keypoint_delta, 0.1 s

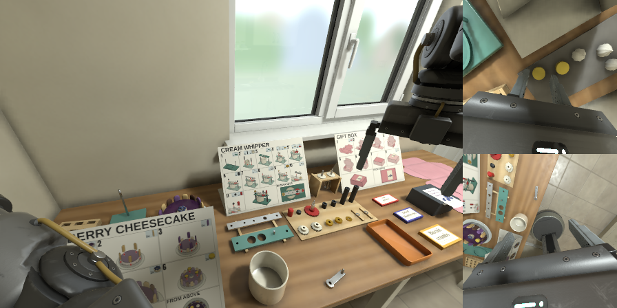R 306 189 275, 0 100 0, 77 0 -64, 110. L -507 560 271, 16 98 -8, -46 0 -89, 42. Base. Camera 1357, 0 47 88, 100 0 0

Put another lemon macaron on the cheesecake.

R500500501 L500505501 B500500500
